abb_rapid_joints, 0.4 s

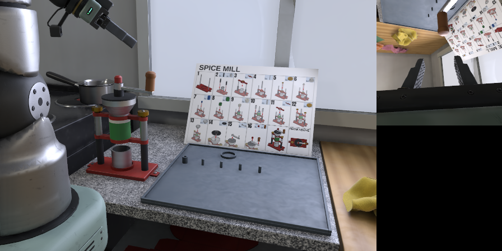R joints -10 3 18 125 -60 67 121, 453 20 366, 40 -68 -62, 87 50 2, 50. Torso joints 563. Camera -289 -352 414, 91 27 -30, 29 -96 1
MoveAbsJ [-10.0,2.8,18.3,124.5,-59.8,66.9,121.3], vmax, fine, tool0;
g_MoveTo 50.4;
Set_torso [563.5];

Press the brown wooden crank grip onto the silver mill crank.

MoveAbsJ [-12.6,-0.6,20.7,125.0,-55.9,71.2,120.8], vmax, fine, tool0;
